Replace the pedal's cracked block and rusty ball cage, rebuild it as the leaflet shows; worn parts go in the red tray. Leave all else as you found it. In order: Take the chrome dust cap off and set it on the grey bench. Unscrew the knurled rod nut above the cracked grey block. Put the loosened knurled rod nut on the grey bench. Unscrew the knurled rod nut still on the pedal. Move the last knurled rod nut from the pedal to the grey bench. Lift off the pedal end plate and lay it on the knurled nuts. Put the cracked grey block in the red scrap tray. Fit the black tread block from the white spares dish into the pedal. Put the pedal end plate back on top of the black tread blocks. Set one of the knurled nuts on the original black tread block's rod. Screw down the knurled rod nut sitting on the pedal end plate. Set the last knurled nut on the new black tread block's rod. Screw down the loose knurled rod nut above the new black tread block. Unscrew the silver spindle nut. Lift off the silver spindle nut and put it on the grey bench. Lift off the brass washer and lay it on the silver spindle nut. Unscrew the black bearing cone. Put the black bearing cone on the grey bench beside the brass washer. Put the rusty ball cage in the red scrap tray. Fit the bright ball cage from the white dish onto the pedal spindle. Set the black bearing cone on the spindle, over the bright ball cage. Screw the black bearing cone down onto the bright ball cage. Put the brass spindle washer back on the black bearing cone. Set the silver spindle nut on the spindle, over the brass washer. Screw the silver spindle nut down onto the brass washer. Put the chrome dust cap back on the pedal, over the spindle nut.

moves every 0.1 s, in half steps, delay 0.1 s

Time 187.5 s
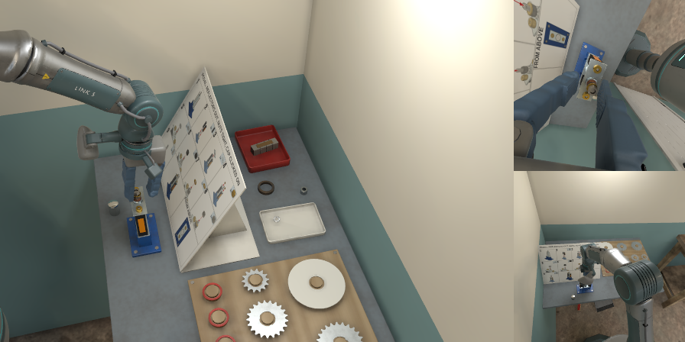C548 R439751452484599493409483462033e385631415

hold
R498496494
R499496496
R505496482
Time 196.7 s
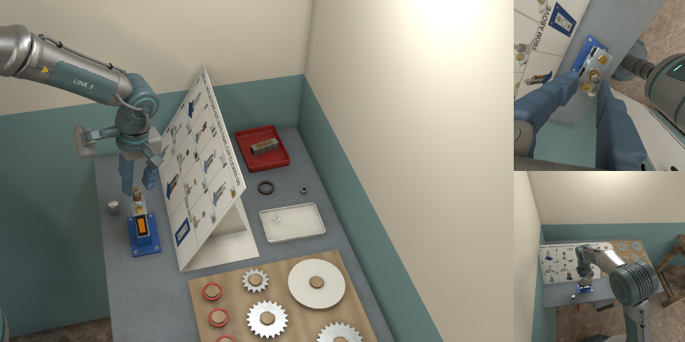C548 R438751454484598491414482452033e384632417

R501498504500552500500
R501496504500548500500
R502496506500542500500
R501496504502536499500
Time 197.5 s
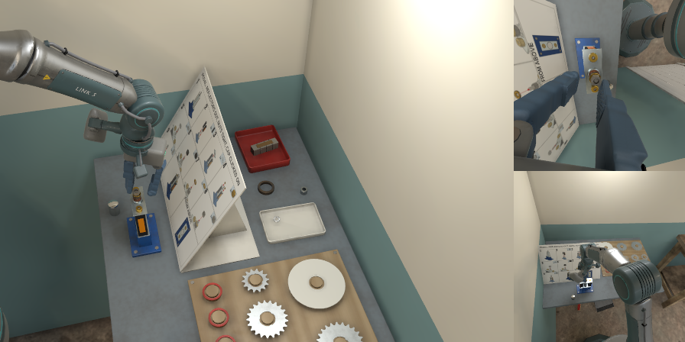C548 R440751456482598501402482504033e386632415

R510498424499488498500
R503498422499488498500
R496498468502488499500
R494498527498490499500
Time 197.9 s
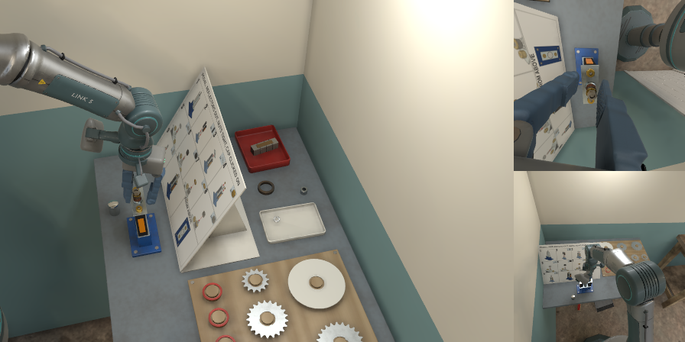C548 R440751447482598501402482498033e386630411

R490498570498490499500
R499498559498490499500
R512498517499488498500
R517496461502490499500
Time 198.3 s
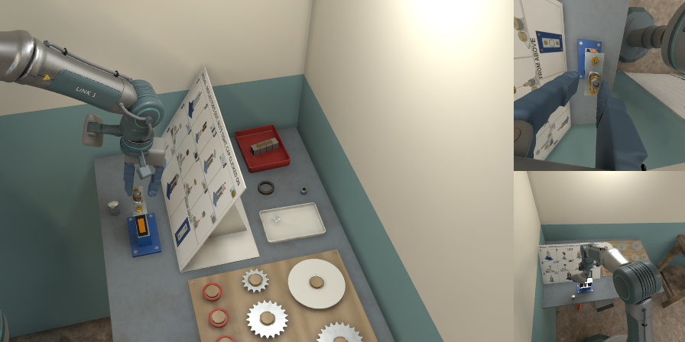C548 R439752455482598498402482491033e386633416

R519496427501490498500
R513496433501490498500
R499498475501490498500
R483498532500490500500
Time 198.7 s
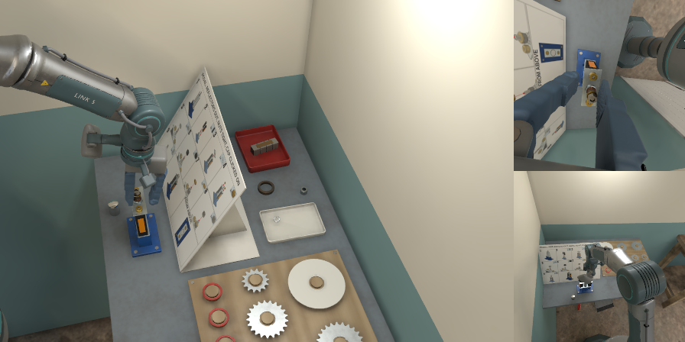C548 R441751446483598498403483484033e386631411

R476496566498490499500
R484496551
R493498519500498500500
hold
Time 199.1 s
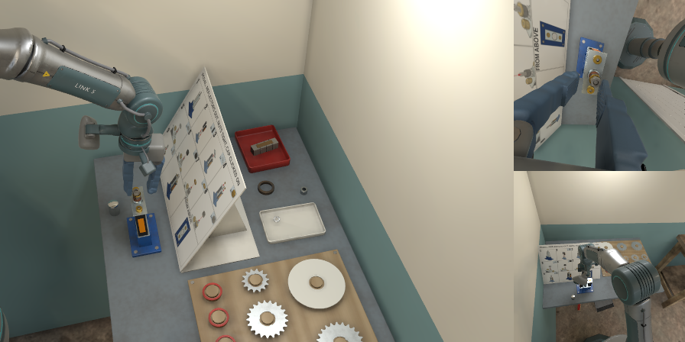C548 R439752455483598496404483479033e385632416

hold
R498498501500514500500
R499498502500530500500
R501496502500540500500
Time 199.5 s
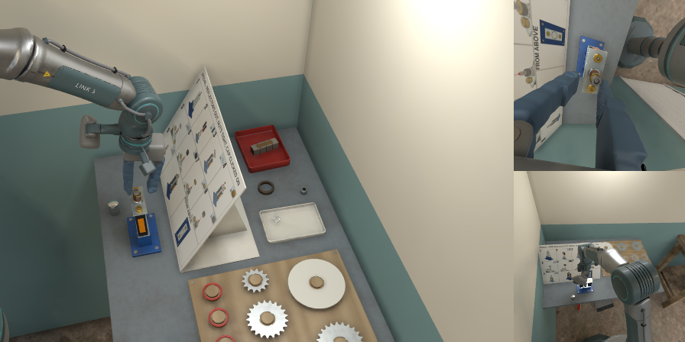C548 R439752455483598497403482485033e385632416

R502496501502542499500
R502496501502538499500
R502498501500530500500
R508498500
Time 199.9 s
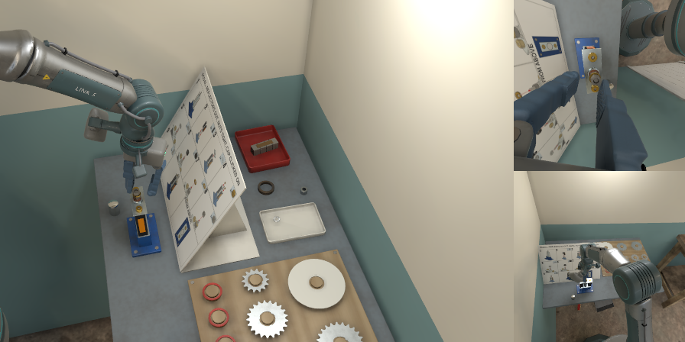C548 R440751456483598502402482509033e386632415

R514498490500500500500
R507496454500492500500
R499496423501488498500
R493496423499488498500
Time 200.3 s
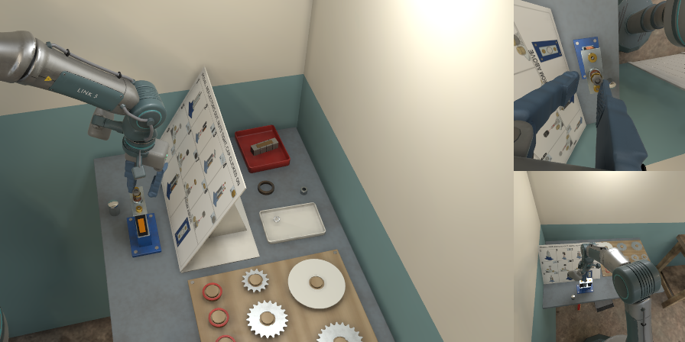C548 R440751454482598503403482513033e385630412

R492498467500488500500
R495498531498488499500
R497500572498488499500
R507498556499490498500
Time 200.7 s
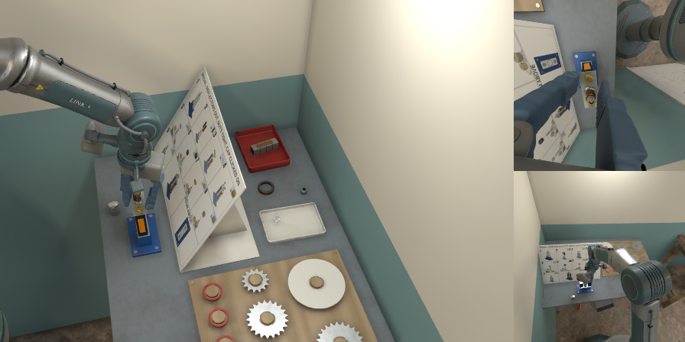C548 R439751448482598502402482506033e385630411

R512498513500490500500
R512496457502490499500
R509496422501490498500
R506496431501490498500
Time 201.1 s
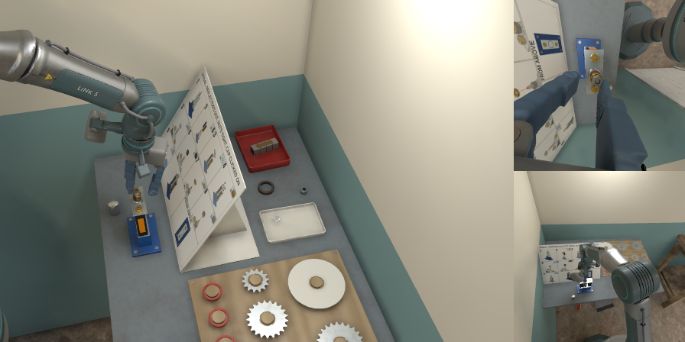C548 R440751452482598500402482499033e386631412

R495498476499490498500
R486498536500490500500
R485496567499490498500
R491496553
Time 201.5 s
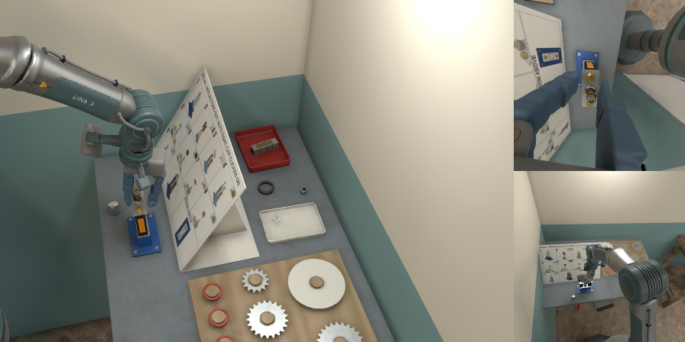C548 R440751448482598499402482492033e385630412

R495498518500498500500
hold
hold
R497496497500492500500
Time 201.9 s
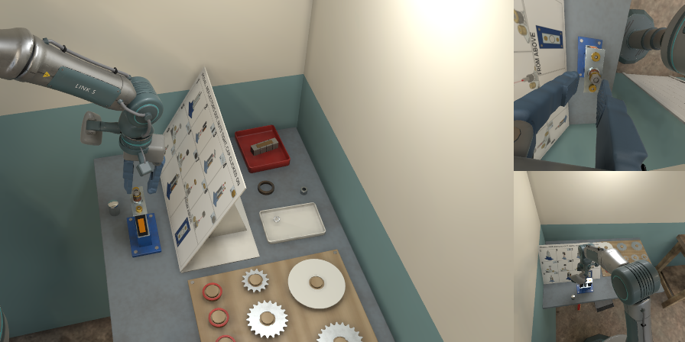C548 R439751455483598498402483490033e385632415

R495498497500484500500
R494498495500480500500
R494498494500482500500
R503496497500486500500
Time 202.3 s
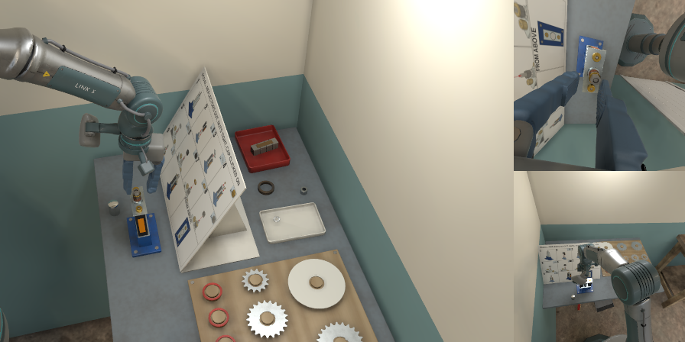C548 R438751455483598497404482480033e385632416

R515498495500488500500
R524498463500490500500
R529498430501490498500
R521498433501490498500
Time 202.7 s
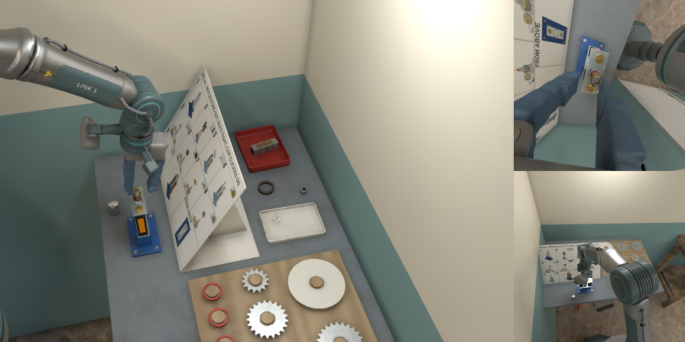C548 R439751454482598495406481473033e386632416

R503498470502490501500
R479500527501490502500
R469496564498490501500
R482496556498490499500
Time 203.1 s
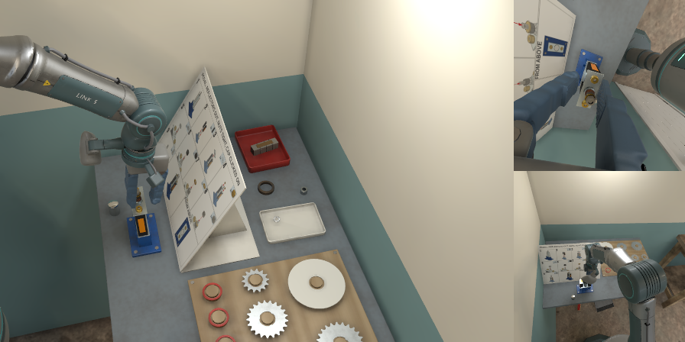C548 R441752447483598495408483466033e386631413

R505498517500490500500
R527498465502490499500
R540498433502492499500
R530498441501490498500
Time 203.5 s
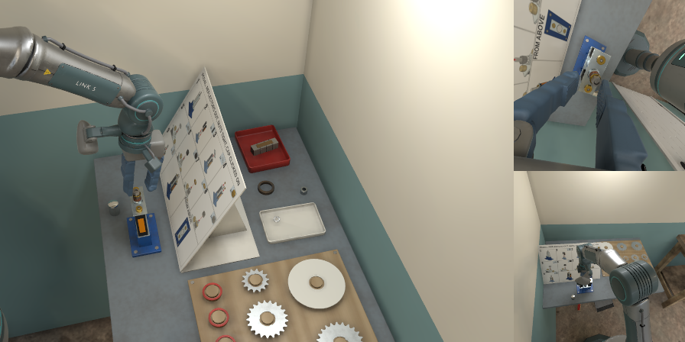C548 R440751451484598493411482459033e387632415

R508498470501490498500
R475498522502490499500
R461496556500492500500
R474496552498494499500
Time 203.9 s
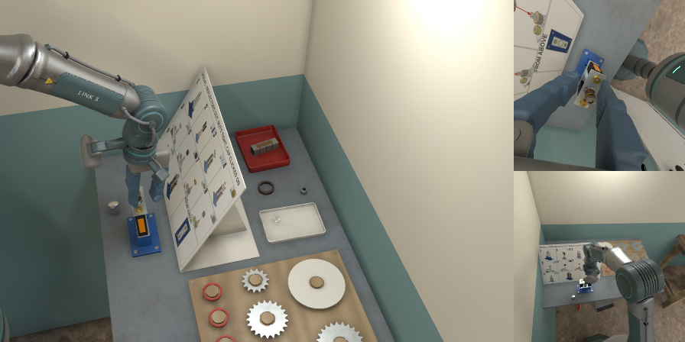C548 R442752447484599493413483453033e386631414

R503496518
R530496468
R543496436
R532498442
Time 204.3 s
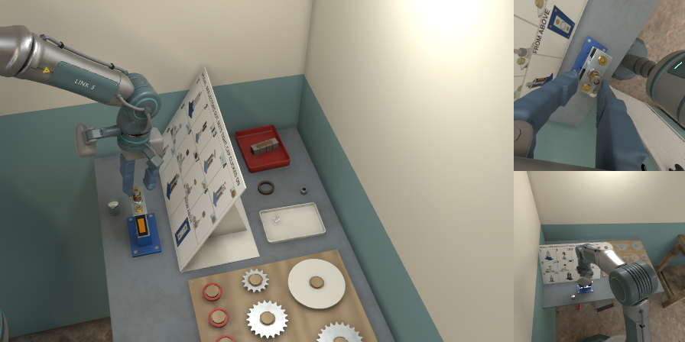C548 R440751451484598491414482452033e386632415

R506500473
R474498523
R459494557
R474496552
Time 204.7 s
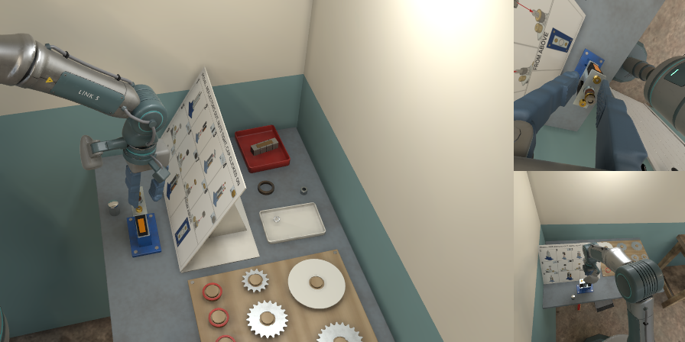C548 R442752447485598492414483451033e386631414

R503498518
R530498468502500501500
R545498434
R539498429
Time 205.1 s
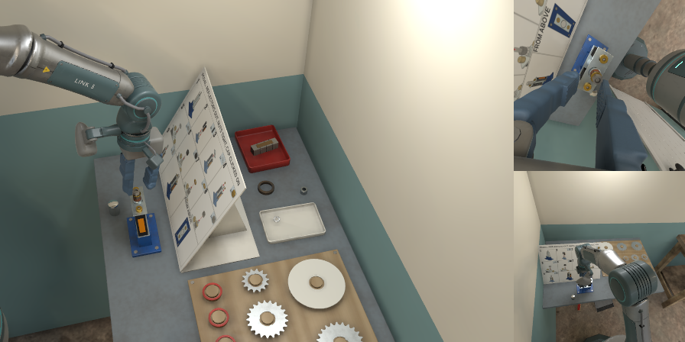C548 R438751454484598492414482451033e385632417

R510498465
R474496525
R458496559
R469498547
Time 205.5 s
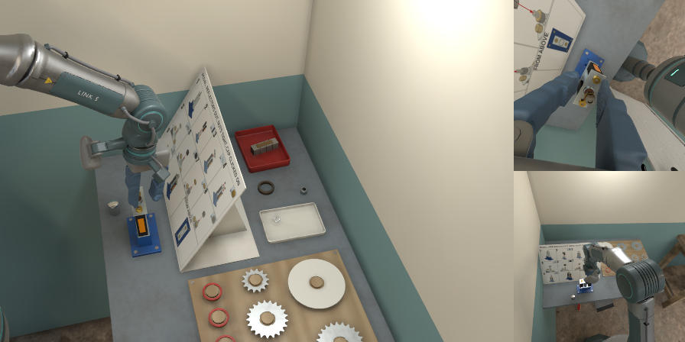C548 R440751449485599492414483451033e384631415

R488498516
hold
R498496494
R497496497500502500500
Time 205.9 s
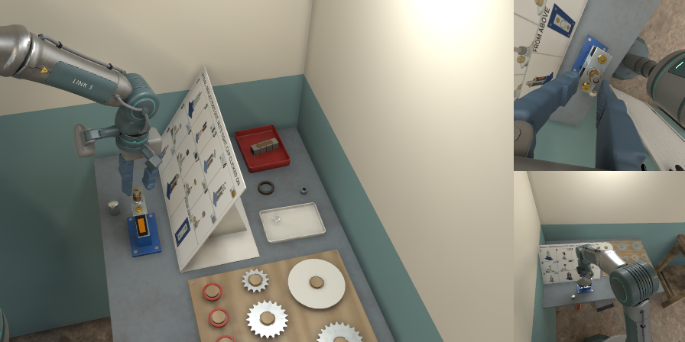C548 R438751453485598492415483451033e384631416

R496498501500512500500
R499498502500522500500
R499498502500528500500
R501498502500526500500
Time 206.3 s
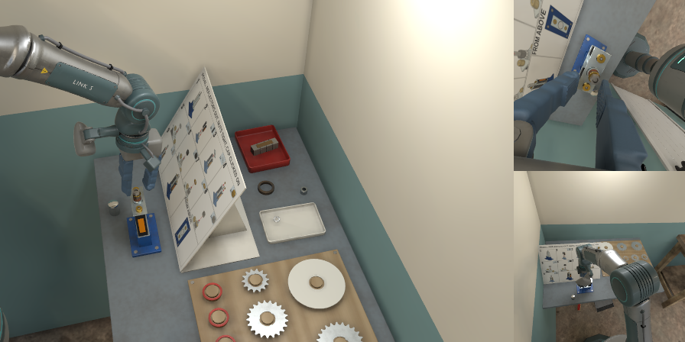C548 R438751454484598493410482460033e384632416

R507498504500512500500
R516498497502498499500
R527496465502490499500
R536496433501490498500
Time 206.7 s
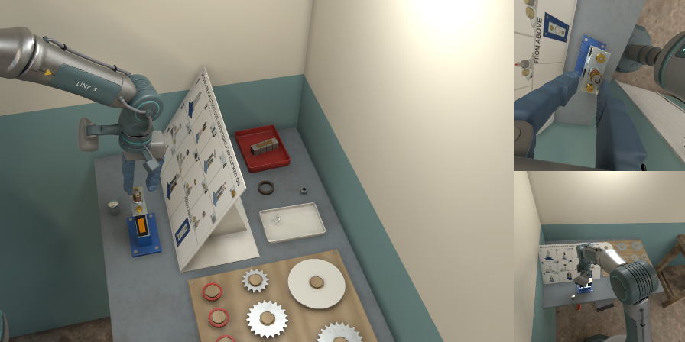C548 R439751455483598494407482467033e386632417

R529498432499488496500
R508498470500488500500
R479500525500490500500
R463496562500490500500
